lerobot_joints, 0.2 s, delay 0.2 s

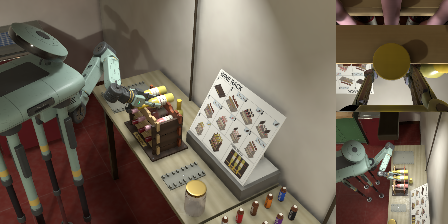R joints -18 118 61 143 108 103 74, 519 -304 223, 81 -31 -50, 35 94 0, 50. Torso joints 606. Base. Camera -532 -1263 1238, 61 51 -60, 65 -76 1
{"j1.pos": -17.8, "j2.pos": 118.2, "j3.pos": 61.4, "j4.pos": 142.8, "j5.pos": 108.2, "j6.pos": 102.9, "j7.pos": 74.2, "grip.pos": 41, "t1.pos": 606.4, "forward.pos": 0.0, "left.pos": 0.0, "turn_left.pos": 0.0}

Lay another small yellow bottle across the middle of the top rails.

{"j1.pos": -18.2, "j2.pos": 119.0, "j3.pos": 58.2, "j4.pos": 141.7, "j5.pos": 105.7, "j6.pos": 103.7, "j7.pos": 75.6, "grip.pos": 54, "t1.pos": 606.4, "forward.pos": 0.2, "left.pos": 0.1, "turn_left.pos": 0.0}
